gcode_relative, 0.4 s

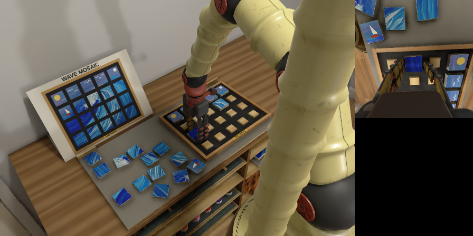R 599 40 50, 0 -1 -100, 95 32 -1, 60. Base. Camera -160 341 940, 68 -20 -70, -33 -94 -5

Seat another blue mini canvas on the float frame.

G91 G1 X0.0 Y0.0 Z0.0 A0.0 B0.0 C0.0 S52.7
